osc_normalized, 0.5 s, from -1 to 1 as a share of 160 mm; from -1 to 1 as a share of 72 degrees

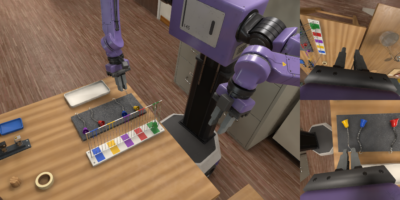R 424 -138 75, 3 32 -95, 100 1 4, 12. L 426 342 269, 24 -4 -97, 15 99 0, 27. Camera 886 518 806, -49 -50 -71, -75 66 5

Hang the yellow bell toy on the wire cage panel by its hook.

[0.150, 0.373, 0.571, -0.189, -0.105, 0.286, 0.80, 0.000, 0.000, 0.000, 0.000, 0.000, 0.000, 0.43]
